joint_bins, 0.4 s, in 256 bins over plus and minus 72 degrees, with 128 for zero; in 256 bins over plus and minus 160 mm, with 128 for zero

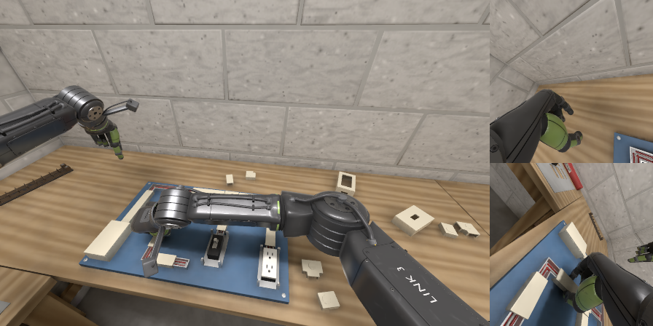R joints 79 -16 -91 81 55 -53 8, 367 295 30, 33 5 -94, -2 100 4, 10, tips 13 30 124, 15 63 125, 7 45 63, -10 43 56, -22 42 51. L joints 107 66 -100 78 66 -74 55, 561 513 153, 0 0 -100, -76 -65 -1, 22, tips 15 -21 124, 15 -73 125, 6 -43 74, -10 -40 66, -21 -39 59. Torso joints 372. Base. Camera 105 13 496, 79 13 -59, 16 -99 0

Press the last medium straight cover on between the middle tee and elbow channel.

130 128 131 129 129 126 128 0 128 128 128 128 128 128 128 128 128 128 128 128 128 128 128 128 128 128 129 128 128 129 58 128 128 128 128 128 128 128 128 128 128 128 128 128 128 128 129 128 128 128
